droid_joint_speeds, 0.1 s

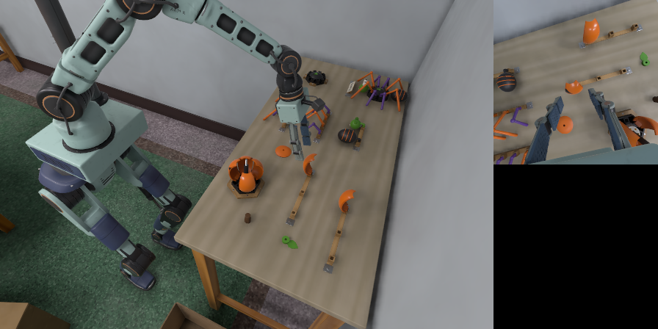R joints -27 41 3 84 -19 40 43, 620 271 927, 33 -2 -94, -2 -100 1, 61. Torso joints 335. Base. Camera 720 -367 1569, -27 59 -76, 90 43 1

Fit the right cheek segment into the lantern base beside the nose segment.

[0.00, 0.00, 0.00, 0.00, 0.00, 0.00, 0.00, 0.56, 0.000, 0.000, 0.000, 0.00]
